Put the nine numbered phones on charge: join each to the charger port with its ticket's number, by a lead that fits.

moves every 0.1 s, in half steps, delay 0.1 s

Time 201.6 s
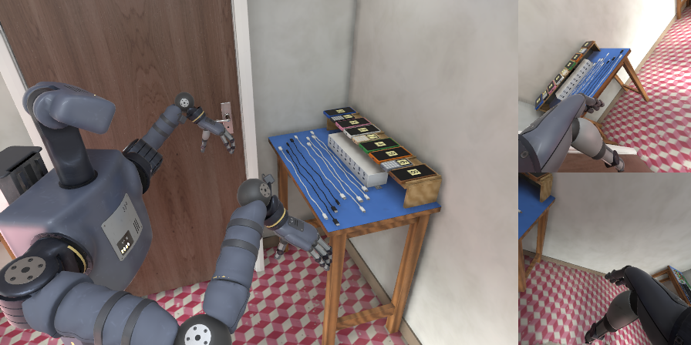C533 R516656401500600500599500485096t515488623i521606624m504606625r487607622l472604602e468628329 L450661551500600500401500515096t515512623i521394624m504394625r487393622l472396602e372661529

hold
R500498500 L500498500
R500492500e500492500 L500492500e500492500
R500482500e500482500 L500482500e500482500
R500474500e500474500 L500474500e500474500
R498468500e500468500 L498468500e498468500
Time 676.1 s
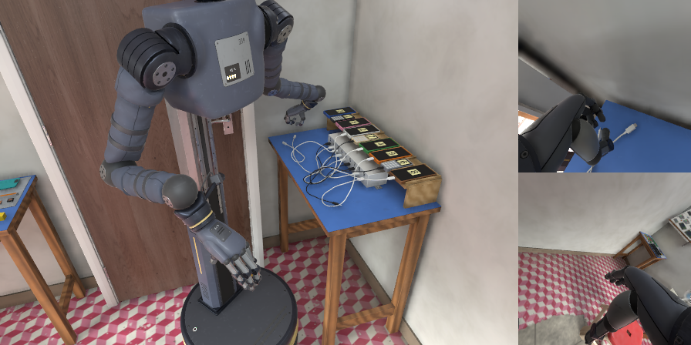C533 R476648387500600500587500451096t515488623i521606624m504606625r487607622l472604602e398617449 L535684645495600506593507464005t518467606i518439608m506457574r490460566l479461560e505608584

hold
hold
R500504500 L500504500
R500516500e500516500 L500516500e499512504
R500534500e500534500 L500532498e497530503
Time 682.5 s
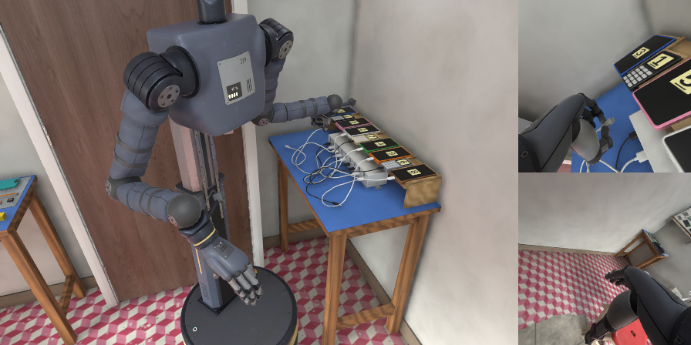C533 R477661387500600500587500451096t515488623i521606624m504606625r487607622l472604602e398629449 L568677617499599512527511405000t518464606i519443608m507455563r490457556l478458551e496631566

L538498506
L525500506e520496513
L514500503
L506500501
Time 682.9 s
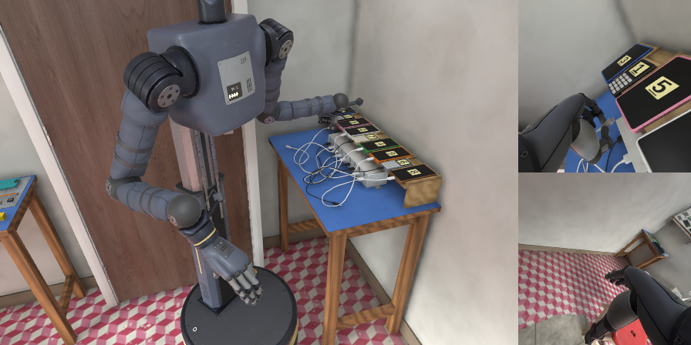C533 R477661387500600500587500451096t515488623i521606624m504606625r487607622l472604602e398629449 L574677618500599511524511403000t518464606i519443608m507455563r490457556l478458551e500630568

L502500500
hold
hold
hold
L506500499506500499500
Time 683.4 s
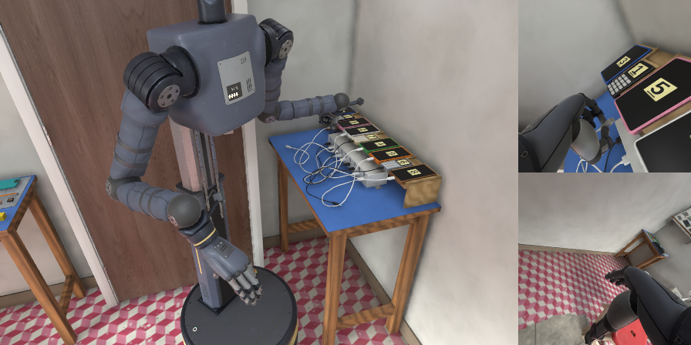C533 R477661387500600500587500451096t515488623i521606624m504606625r487607622l472604602e398629449 L574677618500599511524510403000t518464606i519443608m507455563r490457556l478458551e501630569

L515498499513500499500
L516498500511500498500
L515498499506500499500
L510500500
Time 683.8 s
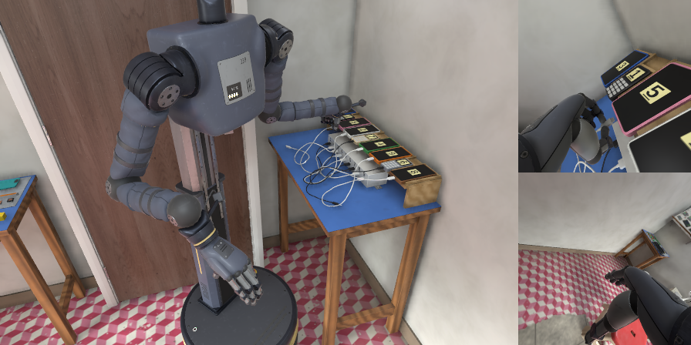C533 R477661387500600500587500451096t515488623i521606624m504606625r487607622l472604602e398629449 L577677618501598517524517404000t518464606i519443608m507455563r490457556l478458551e503630568

L510500502
L507500504
L510498502
L510498502
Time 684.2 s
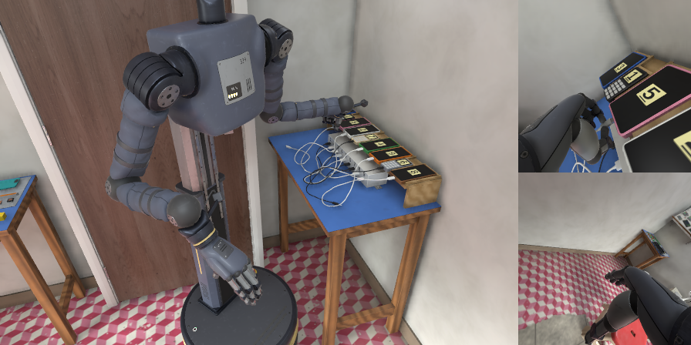C533 R476661387500600500587500451096t515488623i521606624m504606625r487607622l472604602e398629449 L578677619501598518524517404000t517463605i518443608m507455563r490457556l478458551e505630568

L510500502
L512500503500498498500
L512500503500494498500
hold
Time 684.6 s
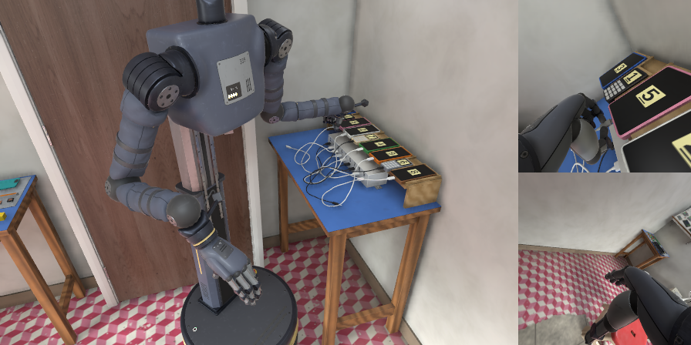C533 R476661387500600500587500451096t515488623i521606624m504606625r487607622l472604602e398629449 L579677619501598518526517405000t516463605i518443608m507455563r490457556l478458551e506631568

hold
L514498501500494500500t504483490i504519486
L516498502500488500500t505481488i505521484
L520500502500488500500t505480488
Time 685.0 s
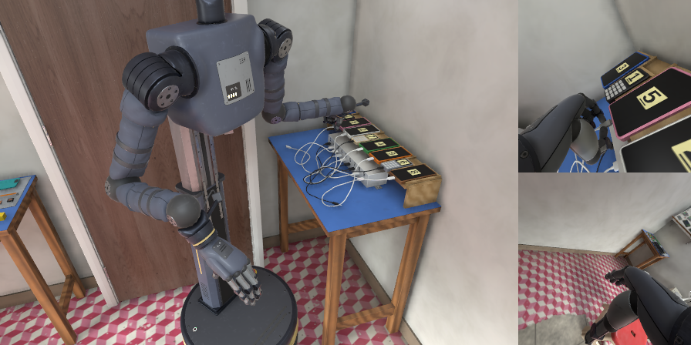C533 R476661387500600500587500451096t515488623i521606624m504606625r487607622l472604602e398629449 L579677619500598518530517406000t515463605i519443608m507455563r490457556l478458551e508631567

L522500503500490500500i505522483
L518498502500494498500
L516498502500498498500
Lt508480488
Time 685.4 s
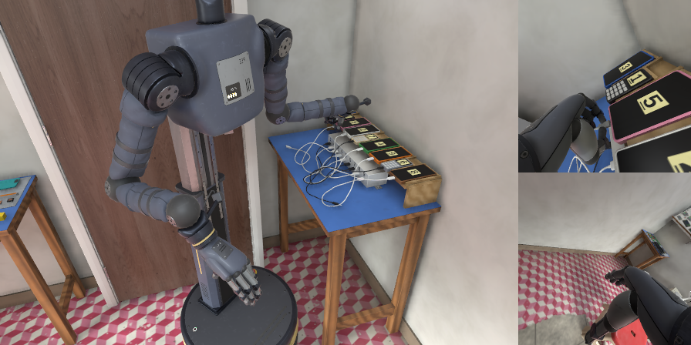C533 R476661387500600500587500451096t515488623i521606624m504606625r487607622l472604602e398629449 L580677619499598518537517409000t513462605i518443608m507455563r490457556l478458551e512631566

hold
hold
hold
L520500502500496500500t510477485i506524481
L522500503500488500500t510476483i507525479
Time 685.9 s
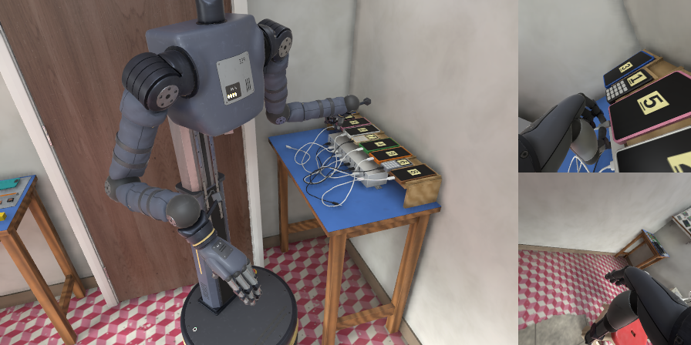C533 R476661387500600500587500451096t515488623i521606624m504606625r487607622l472604602e398629449 L580677619498598518537517409000t513462605i518443608m507455563r490457556l478458551e513631566

L526498504500486498500t510475482i507526478
L528498504500490498500t509475482i507526479
hold
L521498505500498500500
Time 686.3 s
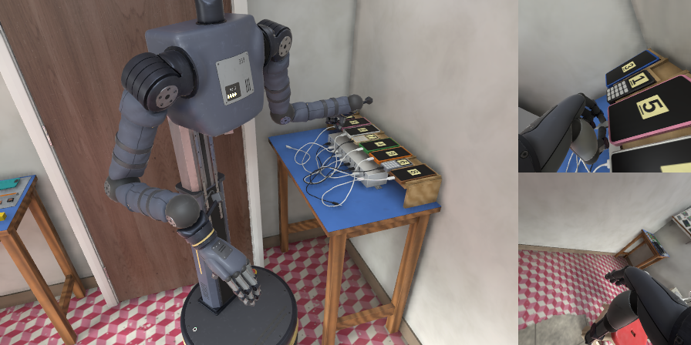C533 R476661387500600500587500451096t515488623i521606624m504606625r487607622l472604602e398629449 L581677619497598518545517412000t512461605i518443608m507455563r490457556l478458551e517631565

hold
hold
hold
L506498501t508481487i505521485
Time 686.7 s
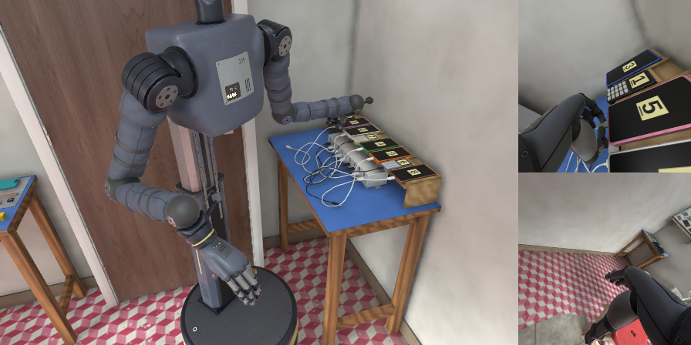C533 R476661387500600500587500451096t515488623i521606624m504606625r487607622l472604602e398629449 L581677619496598518546517413000t511461605i518443608m507455563r490457556l478458551e518631565

L494498499t503493496i502508496
L490500498500504500500t500501500i500499500
L491500496500506500500t499502500i499498500
L487494495500512500500t499503500i499497500
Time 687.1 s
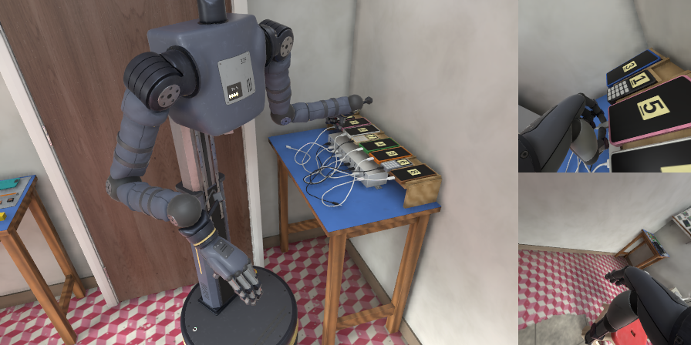C533 R477661387500600500587500451096t515488623i521606624m504606625r487607622l472604602e398629449 L581677619497598518545517412000t512462605i519442609m507455563r490457556l478458551e515631565

L484490497500516502500t499504500i499496499
L484480498t503505500i500496499m500501505r500502503l500502502
L481474502500502500500t505503501i500498499m500502507r500501503l500501503
L472478508499492494500t505502501m500502507r500502507l501502506e474498507
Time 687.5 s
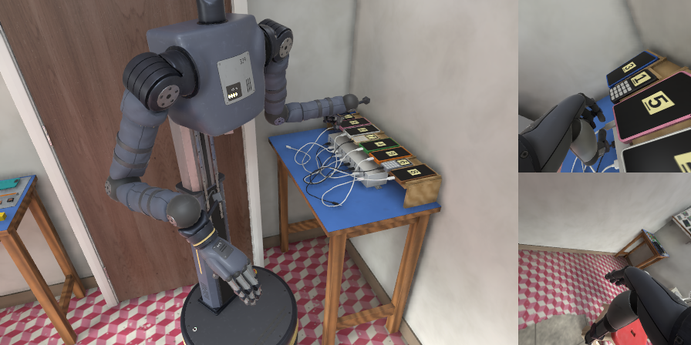C533 R476661387500600500587500451096t515488623i521606624m504606625r487607622l472604602e398629449 L577674618498598518537518409006t513467605i518437608m507456565r490458558l478459552e508631566

L462486514499482487500m500500506r500501505l500501504
L459494518500474484500m500500505r500500504
L461498518498468481500t501500500r500500502l500500502
L464504517498466481500r500500502
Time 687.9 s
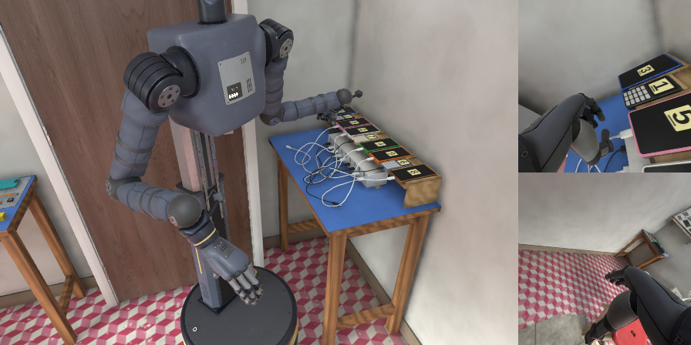C533 R476661387500600500587500451096t515488623i521606624m504606625r487607622l472604602e398630449 L570671622505598518551513415007t517468606i518437608m507457573r490459564l478460557e504632564

L466504517498466481500
L466506517498468481500r500500501l501500501
L464508515500468482500
L462510512501464488500
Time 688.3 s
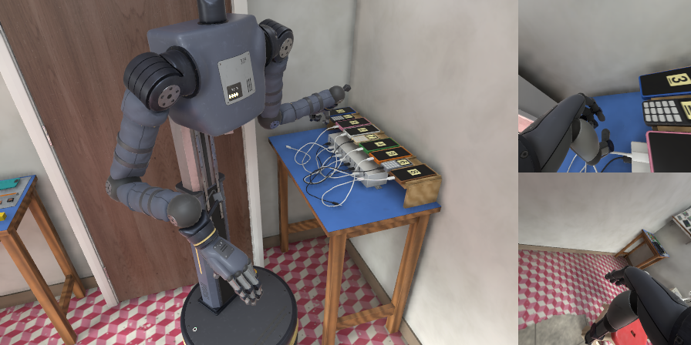C533 R477661387500600500587500451096t515488623i521606624m504606625r487607622l472604602e398630449 L564672625514597518569504428007t517468606i518437608m507457574r490459565l478460558e503634561

L464510513499462496500e513502495
L465512511498462500500e516500500
L465514509500462500500l500501501
L466516507500462498500
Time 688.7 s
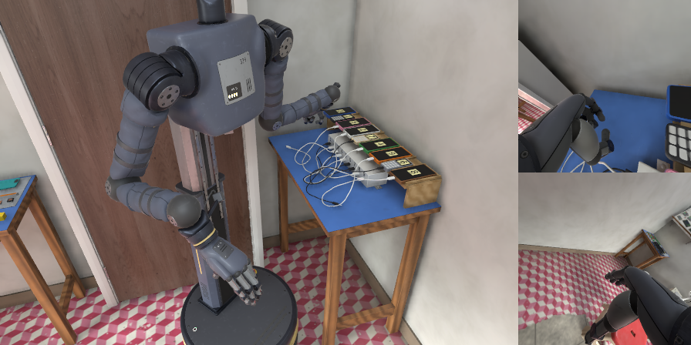C533 R477661387500600500587500451096t515488623i521606624m504606625r487607622l472604602e398629449 L555675628513597522588499452007t517468606i518437608m507457574r490459566l479461559e505634558

L464516504500462498500
L463518502500460498500
L465518500498460500500
L468520497498462500500
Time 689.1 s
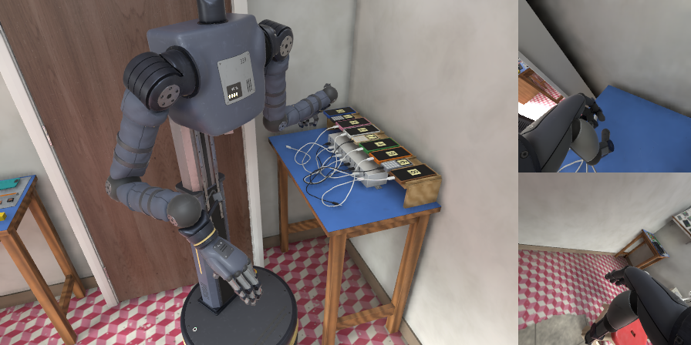C533 R476661387500600500587500451096t515488623i521606624m504606625r487607622l472604602e398629449 L548678629509596525597498476007t517468606i518437608m507457574r490459566l479461560e509635557

L468522497498464500500
L468524495496464501500
L471524494491462502500
L473526492489462502500
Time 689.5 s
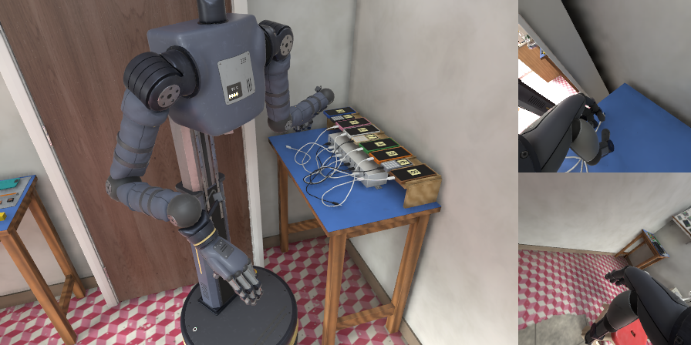C533 R477661387500600500587500451096t515488623i521606624m504606625r487607622l472604602e398629449 L541683628502597525600497503007t517468606i518437608m507457574r490459566l479461560e513635556

L476528489487464503500e523492517
L478528487487464503500
L478528487489464504500e532490513
L483530482489464502500e548488505
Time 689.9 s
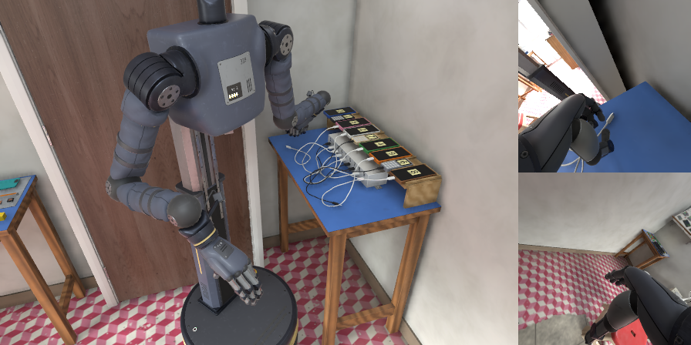C533 R477661387500600500587500451096t515488623i521606624m504606625r487607622l472604602e398630449 L535689625494599516595501530007t517468606i518437608m507457574r490459566l479461560e519633559

L488530479489464502500e554486504
L494526482491468502500e549484509
L495520487491476502500e536486512
L496512491495486503500e523490507
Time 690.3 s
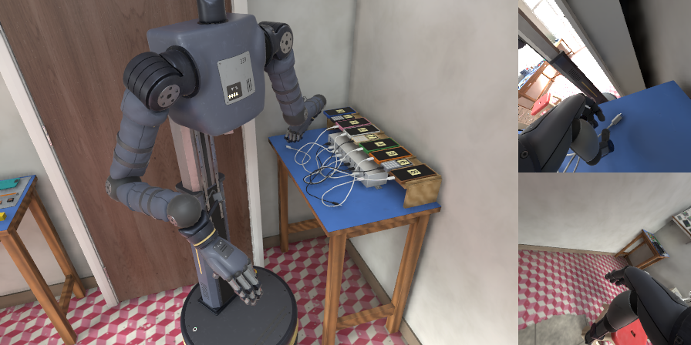C533 R477661387500600500587500451096t515488623i521606624m504606625r487607622l472604602e398629449 L532695621490599505583505555007t517468606i518437608m507457574r490459566l479461560e530630561

Le514496501
hold
L500500500
hold
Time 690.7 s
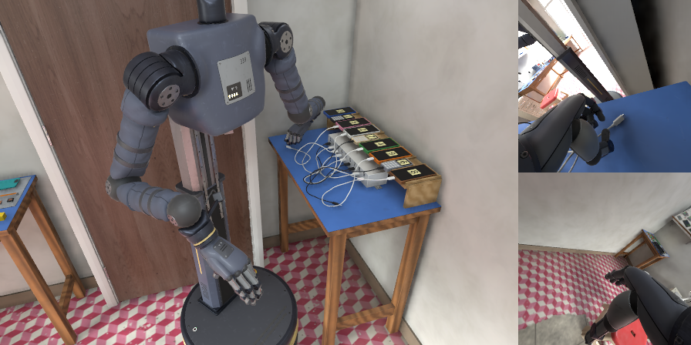C533 R476661387500600500587500451096t515488623i521606624m504606625r487607622l472604602e398629449 L532696620489599503581507558007t517468606i518437608m507457574r490459566l479461560e532629561

hold
L496504509497492497500t500496500i500504500
L492510517495484495500t501496499i501504499l500499499
L493512523495480495500t502487494i503512494m500500498r500500498l500499498
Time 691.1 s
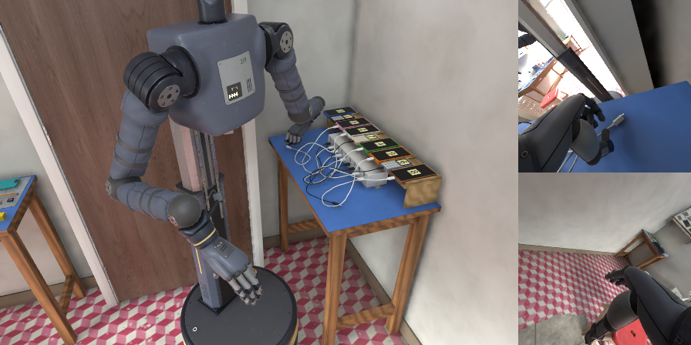C533 R477661387500600500587500451096t515488623i521606624m504606625r487607622l472604602e398629449 L531697621490599502579507561004t517467606i518439608m507457574r490459566l479461560e532627565

L493512523495482495500t500499499i500502499m499500500r500501500l501500500
L496510518497488497500t501492496i501509496m500500499r500500499l501500499
L496510507498494498500t499505504i498496504m500500501r500500501l500500501
Lt500499500i500503500m500499500l500499500
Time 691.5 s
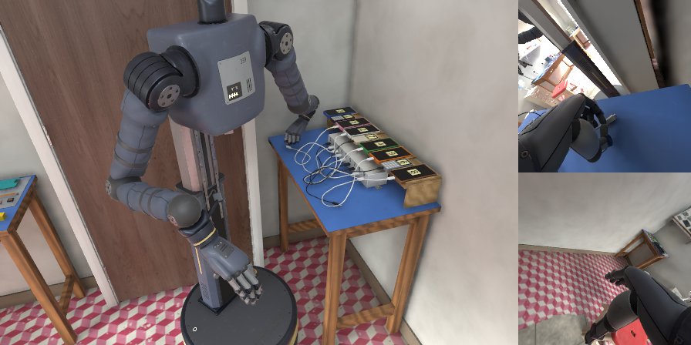C533 R477661387500600500587500451096t515488623i521606624m504606625r487607622l472604602e398629449 L530700625492600498572507569000t518459603i519447604m506457573r490460565l479461558e532623574

Lt499505503i499495503m500500501l500500501
Lm500500501r500500501
hold
hold
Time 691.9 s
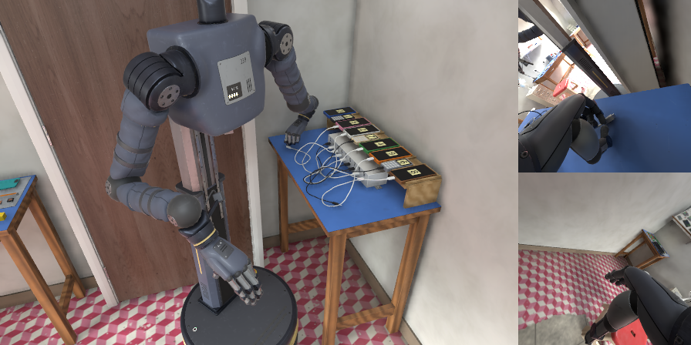C533 R477661387500600500587500451096t515488623i521606624m504606625r487607622l472604602e398629449 L530700625493600498571506570000t517464606i518442608m507457574r490460566l479461559e532623574

hold
L500504500
L500508500
L497506497
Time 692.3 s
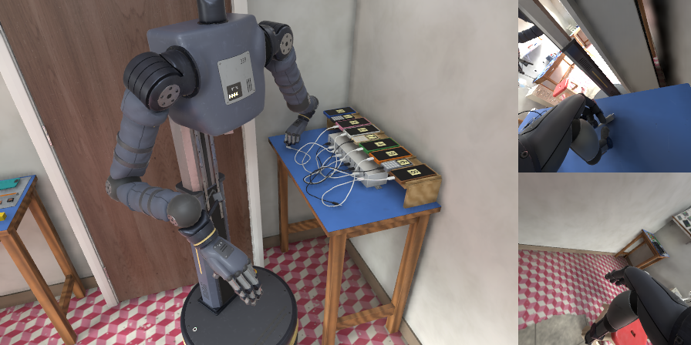C533 R477661387500600500587500451096t515488623i521606624m504606625r487607622l472604602e398629449 L530701625493600498571507570000t517464606i518442608m507457574r490460566l479461559e532622574

L495502495
L493502492
L493504492
L493506492
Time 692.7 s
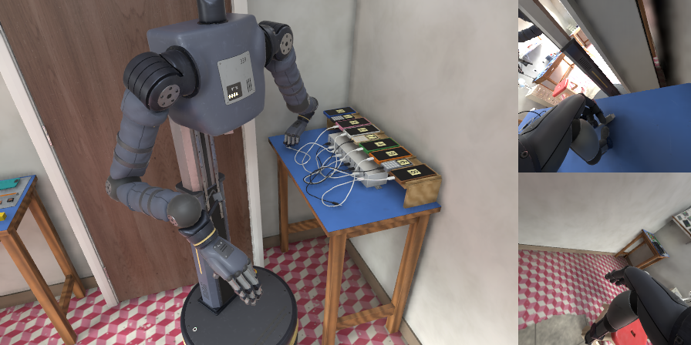C533 R477661387500600500587500451096t515488623i521606624m504606625r487607622l472604602e398629449 L529702624493600498571506570000t517464606i518442608m507457574r490460566l479461559e531624572

L495504495
L495502495
L495502493
L495504493
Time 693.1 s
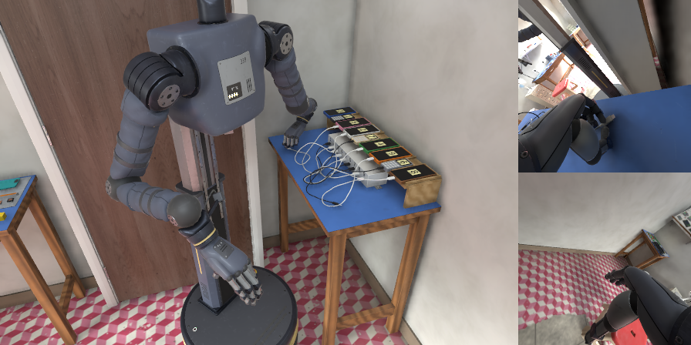C533 R477661387500600500587500451096t515488623i521606624m504606625r487607622l472604602e398629449 L528702622493600498571506570000t517464606i518442608m507457574r490460566l479461559e531625571

L495502495
L495502495
L495504495
L495506495
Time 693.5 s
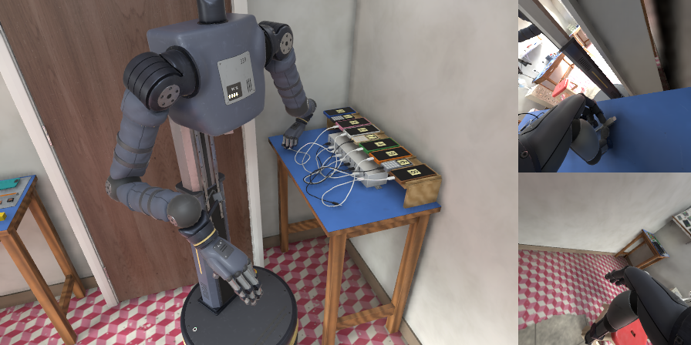C533 R477661387500600500587500451096t515488623i521606624m504606625r487607622l472604602e398629449 L527703621493600498571506570000t517464606i519443607m507457574r490460566l479461559e530626570

L497506497
L498508498i499498502
L500510500
L500508502
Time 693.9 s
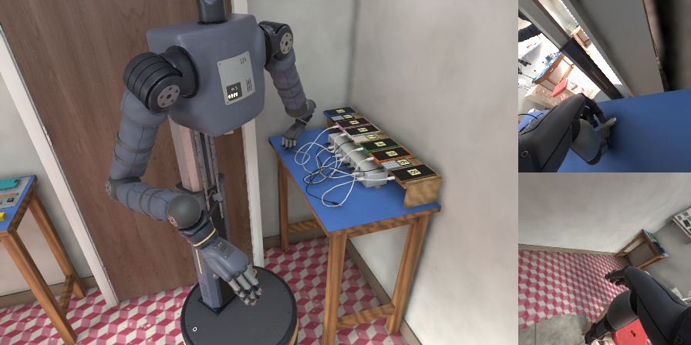C533 R476661387500600500587500451096t515488623i521606624m504606625r487607622l472604602e398629449 L526704620493600498571506570001t517465607i518442608m507457574r490460566l479461559e530626569

L500506500t500499500
L500506500
Lt501500501i500501500
hold
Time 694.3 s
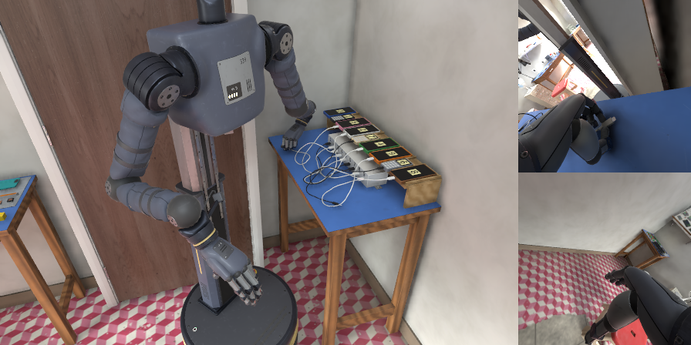C533 R476661387500600500587500451096t515488623i521606624m504606625r487607622l472604602e398629449 L526704621493600498571506570001t517464606i518441608m507457574r490460566l479461559e530626570

Lt501500500
Lt501498499i501504498m500500499r500500499l500500499
Lt501495498i501507497m500500497r500500497l501500497
Lt501493497i501508496
Lm500500497r500500497l501499497
Lm500500497r500500497l501500498
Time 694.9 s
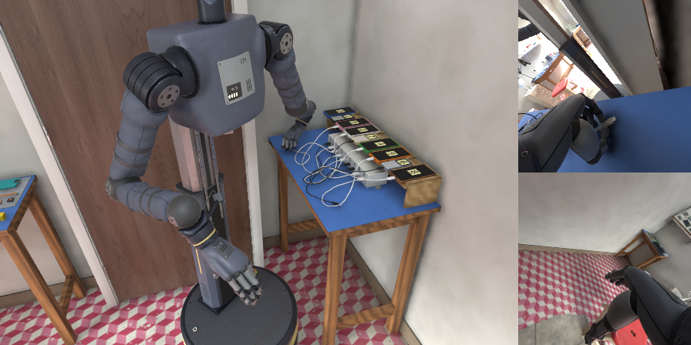C533 R476661387500600500587500451096t515488623i521606624m504606625r487607622l472604602e398629449 L526704621493600498571506570000t517464605i518442607m507457572r490460563l479461557e530626570

Lm500500497r500500497l500500498
Lm500500497r500500497l500500498
hold
Lm500500497r500499497l500499498
L500502500t501492496i502509495m500500497l500499498
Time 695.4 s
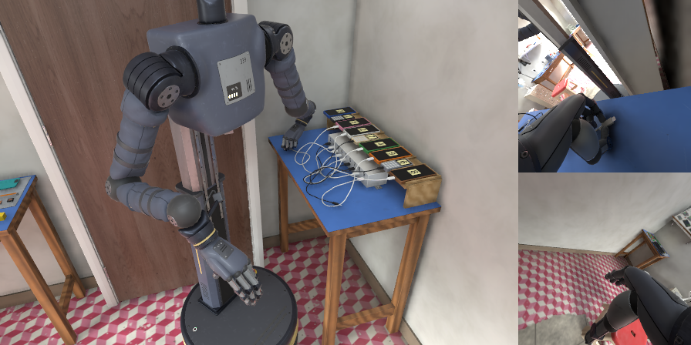C533 R476661387500600500587500451096t515488623i521606624m504606625r487607622l472604602e398629449 L526704621493600498571506570000t517464605i518442608m507456568r490460560l479460554e530626570

L500490500500504500500t502486493i503514492
L500476502500508500500t502485492i503515491m500499498r499499499l500499499
L503468507502520500500i503515491l500499499
L507468514504532501500t501485491m500499498r500499499
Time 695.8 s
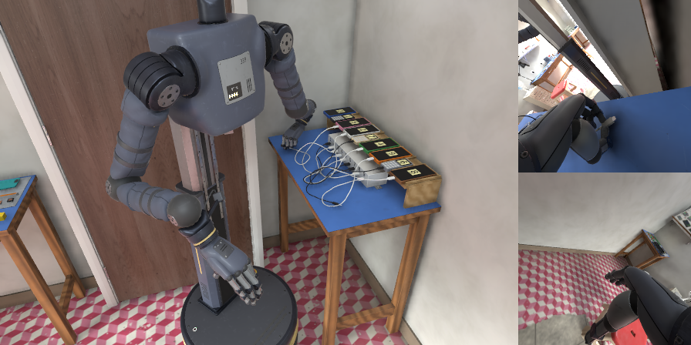C533 R477661387500600500587500451096t515488623i521606624m504606625r487607622l472604602e398629449 L526701621493600498574506567000t518463605i519442608m507456564r490459557l478459552e530628566

L509472516504538501500i503516490r500499499
L509476523504538499500
L511480525504538499500
L512480527504540499500
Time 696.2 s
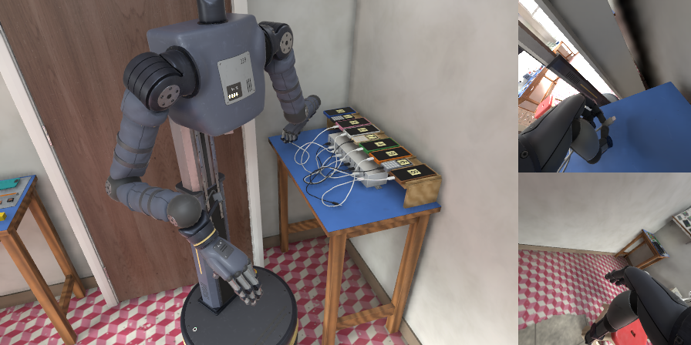C533 R477661387500600500587500451096t515488623i521606624m504606625r487607622l472604602e398629449 L528696624493600503588505547000t518463605i518442608m507455563r490458556l478458551e528630562

L513480525504538501500
L513482525504538501500
L513484525504538499500
L515484526504538499500
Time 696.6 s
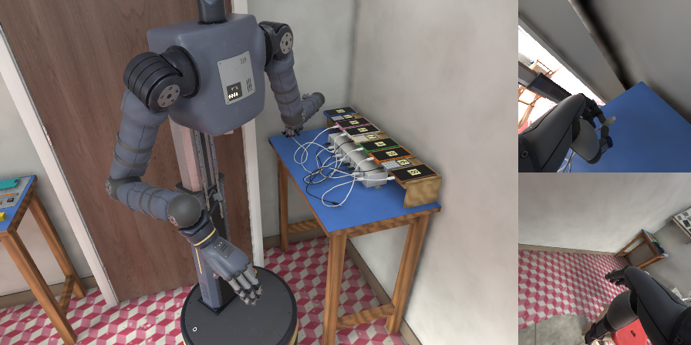C533 R477661387500600500587500451096t515488623i521606624m504606625r487607622l472604602e398629449 L531692631495600508598504517000t518463605i518442608m507455563r490458556l478458551e524632560

L515482526504538499500
L517482526506538499500
L518484522506538499500
L520484521504538499500
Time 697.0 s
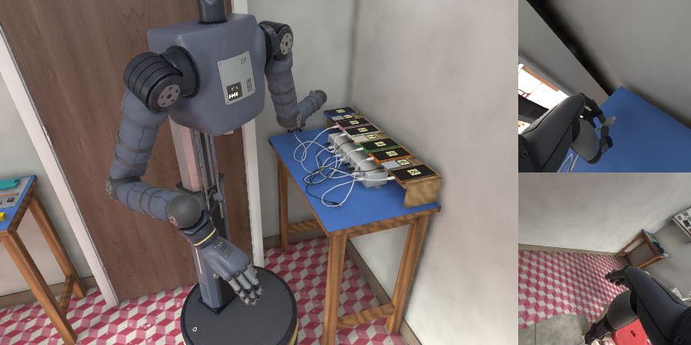C533 R477661387500600500587500451096t515488623i521606624m504606625r487607622l472604602e398629449 L534688636498599512600503493000t518463605i518442608m507455563r490458556l478458551e521633559

L520482523502538500500
L522484521502538502500
L522484519501538504500
L524484520501538504500
